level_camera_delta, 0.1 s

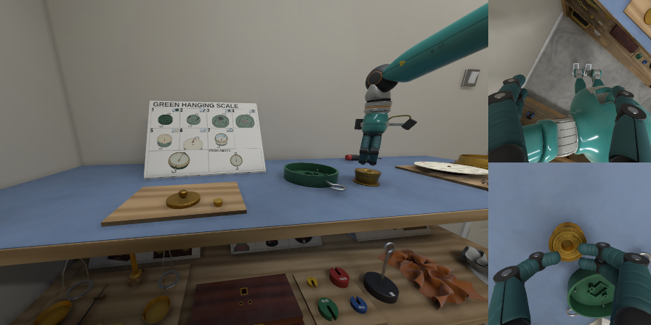R 374 114 478, 1 100 0, -64 0 -77, 23, tips 0 -21 130, 12 19 131, -12 19 131. L -296 -223 -78, 0 100 0, 77 0 64, 126, tips 0 75 145, 12 -74 147, -12 -74 147. Base. Head -40 13. Camera 175, 0 22 97, 100 0 0

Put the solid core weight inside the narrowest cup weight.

R466481487500498500501t500499500i500500500m500500500 L500500500 B500500500 E501500
